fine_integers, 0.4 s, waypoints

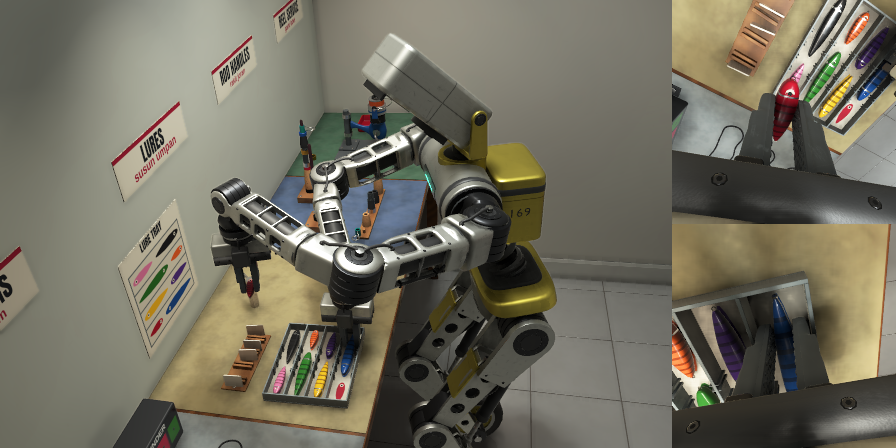R 325 148 19, 0 0 -100, -97 26 0, 16. L 519 180 234, 0 0 -100, -100 -1 0, 16. Base. Camera 337 1238 1033, -1 -84 -54, -99 7 -10
32510,14789,1933,19125,-24889,-21,1581,51947,17988,23357,-22299,22077,32,1613,0,0,0

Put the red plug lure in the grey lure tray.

32512,14799,2057,19160,-24902,14,3081,51747,18001,23157,-22193,22162,-2,1020,-53,0,1
